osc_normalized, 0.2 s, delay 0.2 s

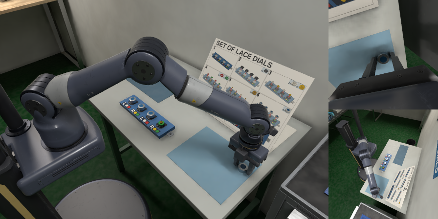R 475 -473 18, 1 1 -100, 1 -100 -1, 42. Base. Camera -6 -703 710, 45 61 -65, 77 -63 -6

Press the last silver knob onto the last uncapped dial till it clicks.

[-0.001, -0.001, 0.025, 0.000, 0.000, 0.000, 0.47, 0.000, 0.000, 0.000]
